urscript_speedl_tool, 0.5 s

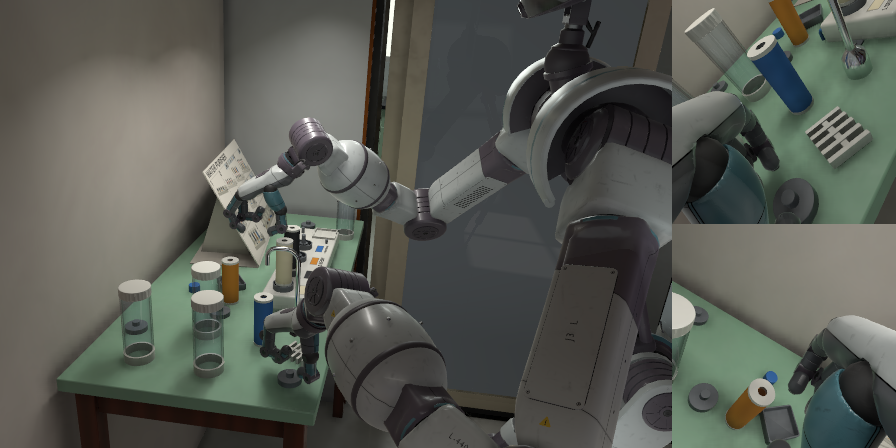R -157 484 1228, 1 100 0, -98 1 18, 32, tips 24 22 135, 24 94 137, 9 54 92. L -56 638 915, -3 100 2, 76 4 -65, 29, tips 24 -24 133, 25 -92 135, 9 -54 93. Base. Camera 663, 2 34 94, 100 -6 0

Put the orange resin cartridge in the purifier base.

speedl(in_tool([0.024, 0.101, 0.109, 0.00, 0.00, 0.00]), a=5) # right
rq_move(187) # right
set_thumb([0.000, 0.000, 0.000]) # right
set_index([0.000, 0.000, 0.000]) # right
set_middle([0.000, 0.000, 0.000]) # right
speedl(in_tool([0.000, 0.000, 0.000, 0.00, 0.00, 0.00]), a=5) # left
rq_move(194) # left
set_thumb([0.000, 0.000, 0.000]) # left
set_index([0.000, 0.000, 0.000]) # left
set_middle([0.000, 0.000, 0.000]) # left
set_base([0.000, 0.000, 0.000])
